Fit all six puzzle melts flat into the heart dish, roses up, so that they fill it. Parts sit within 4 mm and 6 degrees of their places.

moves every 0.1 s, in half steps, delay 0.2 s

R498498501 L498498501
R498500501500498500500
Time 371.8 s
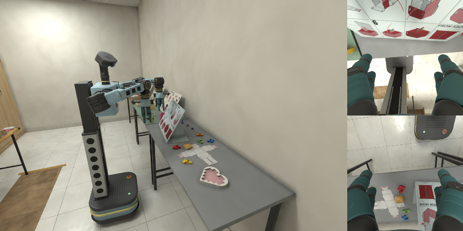C519 R450591500500600500472500596112t519434631i519566631m481566631r481434631e400551445 L468594575500600500528500404112t519566631i519434631m481434631r481566631e417549632

R499504504502492500500
R500512508504478501500
R502520517506460499500e509520498
R506530524510440500500e520528503
R508538533513422499500e524534502
R510546542513406497500e530532505
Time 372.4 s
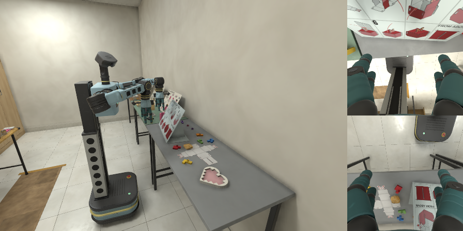C519 R451593502499600502459497591112t519434631i519566631m481566631r481434631e401553445 L468594575500600500528500404112t519566631i519434631m481434631r481566631e417549631

R510550552514390493500e533532508
R508554560515374491500
R505556565513362489500e545530517 Le501502494
R504558567512354484500e549524520
R502558566509348482500e550510523 Le501502494
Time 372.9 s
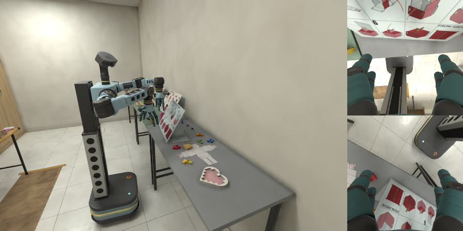C519 R453604511496599511408492539112t519434631i519566631m481566631r481434631e409560447 L468594575500600500528500404112t519566631i519434631m481434631r481566631e417549631

R499558562505342481500e554502525
R497554553500348482500e549492526 Le501500496
R498550541498354481500e545484527 Le501500496
R499546531496364483500e537480525
R500542516493376486500e531474524
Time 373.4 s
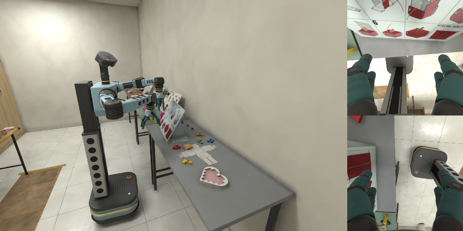C519 R454616525495599510428504431112t519434631i519566631m481566631r481434631e419561452 L468594575500600500528500404112t519566631i519434631m481434631r481566631e417549632

R500536508491392487500e528476521
R500530500490410491500e520472517
R501522496492428492500e514478512
R499514496493450494500e508484508
R499506498495470497500e507490506
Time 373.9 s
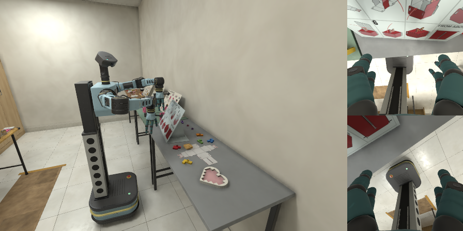C519 R455624526498600503491503400112t519434631i519566631m481566631r481434631e424555456 L468594575500600500528500404112t519566631i519434631m481434631r481566631e417549631

hold
R498500500
hold
R498500501500500500500
hold
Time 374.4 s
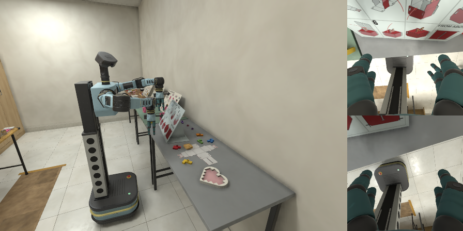C519 R455625526500600500509500400112t519434631i519566631m481566631r481434631e425554457 L468594574500600500528500404112t519566631i519434631m481434631r481566631e417549631

R498498501t500503500i500497500m500497500r500503500 L495500503t500497500i500504500m500504500r500496500
R486498499t500512500i500488500m500488500r500512500 L483494520t500488500i500512500m500512500r500488500
R473498493t500512500 L467484543t500488500i500512500m500512500r500488500
R463498491t500511500i500489500m500489500r500511500 L444470579t500489500i500511500m500511500r500489500
R461498492t500511499i500490499m500490499r500510499 L422458609t500489500i500511500m500511500r500489500
R470498495500500500500t500511500i500489500m500489500r500511500 L409450630t500489500i500511500m500511500r500489500
R482498498t500511500i500489500m500489500r500511500 L402446639t500489500i500511500m500511500r500489500e429478637
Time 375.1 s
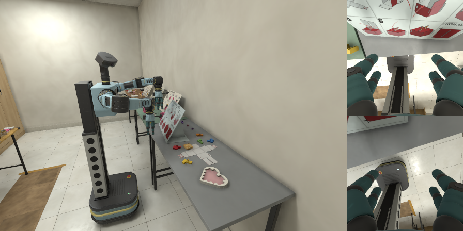C519 R451625524500600500509500400089t519448631i519553631m481553632r481447631e422556455 L462591582500600500528500404089t519552631i519447631m481447631r481553631e414548645

Rt500512500i500488500m500488500r500512500 L399446642t500489500i500511500m500511500r500489500e410468632
Rt500512500i500489500m500489500r500511500 L398448642t500489500i500511500m500511500r500489500e398472623
Rt500512500i500489500m500489500r500511500 L398448642t500489500i500511500m500511500r500489500e384472614
Rt500510500i500488500m500488500r500512500 L398446640t500489500i500512500m500512500r500488500e374478601
Rt500505500i500490500m500490500r500510500 L398446642t500495500i500510500m500510500r500490500e369490590
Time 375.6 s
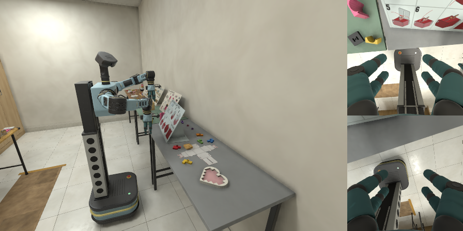C519 R449625524500600500509500400054t519466631i519537631m481537631r481463631e421557454 L443580610501600500528499404055t519535631i519463632m481463632r481537631e396543672

Rt500504500i500494500m500494500r500506500 L398446640t500495500i500506500m500506500r500494500e368506577
Ri500498499m500497499r500502499 L403448635t500497499i500503499m500503499r500497499e373518564
Rt500506499i500493498m500493498r500507498 L410452626t500493498i500508498m500508498r500492498e383522548
Rt500501500i500498500m500498500r500502500 L423460605t500499500i500502500m500502500r500498500e406520533
Rt500499500 L441470580501500502500e425510519
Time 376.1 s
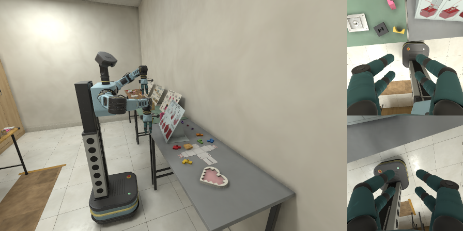C519 R449625524500600500509500400033t519476631i519526631m481525631r481474631e421556454 L421569640501600499528499404033t519524631i519475631m481475631r481525631e369544688

L461480548
R498500500m500501500
Lt500501500i500499500m500499500r500501500
L498498501
hold
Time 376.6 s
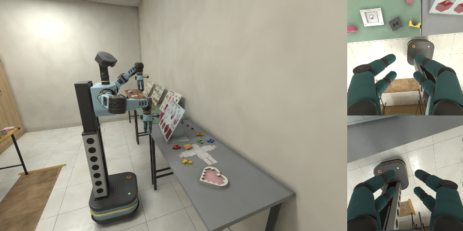C519 R449625524500600500509500400033t519475631i519525631m481525631r481475631e421556454 L413565651500600499528499404033t519524631i519476631m481476631r481524631e358545691

hold
hold
hold
L496498499
R497498497
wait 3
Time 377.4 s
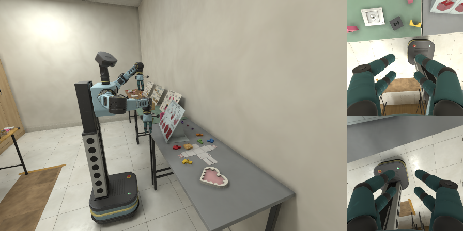C519 R448625524500600500509500400033t519475631i519525631m481525631r481475631e420556454 L413565651500600500528500404034t519525631i519475631m481475631r481525631e358545691

hold
B501499500
B505493500
B512484500
B521473500
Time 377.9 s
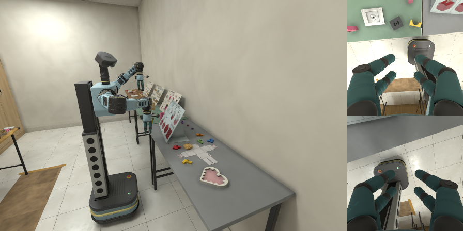C519 R449625523500600500509500400033t519475631i519525631m481525631r481475631e421556453 L414565651500600500528500404034t519525631i519475631m481475631r481525631e359545690

R506504493 L506498491 B528464500
B533457500
B537451500
B540448500
B541446500
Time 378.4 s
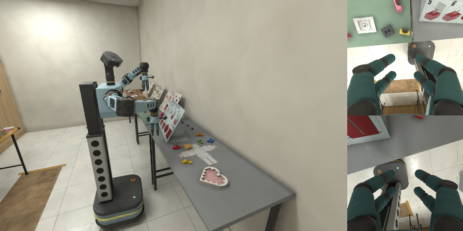C519 R468625509500600500509500400033t519475631i519525631m481525631r481475631e440556439 L433565636500600500528500404034t519525631i519475631m481475631r481525631e378545676

B541447500
B539448500
B536452500
B531458500
B526467500
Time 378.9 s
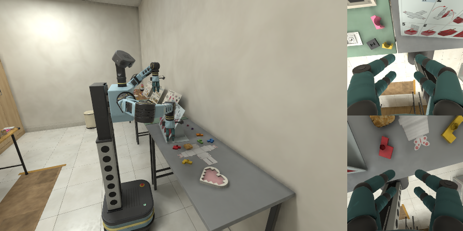C519 R498625487500600500509500400033t519475631i519525631m481525631r481475631e468556419 L463565614500600500528500404034t519525631i519475631m481475631r481525631e405545656

B519476500
B512485500
hold
hold
hold
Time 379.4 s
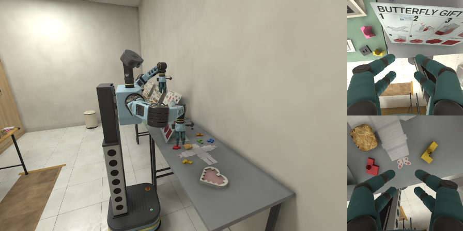C519 R507625480500600500509500400033t519475631i519525631m481525631r481475631e479556410 L472565607500600500528500404034t519525631i519475631m481475631r481525631e416546647

hold
hold
hold
hold
hold
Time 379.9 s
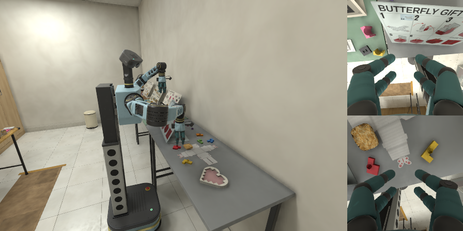C519 R507625481500600500509500400033t519475631i519525631m481525631r481475631e479556410 L472565608500600500528500404034t519525631i519475631m481475631r481525631e417545647

hold
hold
hold
R493510521
R484520548
